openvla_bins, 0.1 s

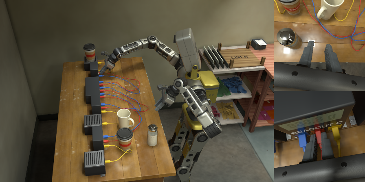R -270 -143 2247, -64 66 40, -13 -60 79, 10. L 115 91 1689, -57 64 51, 3 -61 79, 25. Base. Camera 2411, 0 -79 -61

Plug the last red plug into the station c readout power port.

128 128 128 128 128 128 47 128 128 128 128 128 128 58 128 128 128
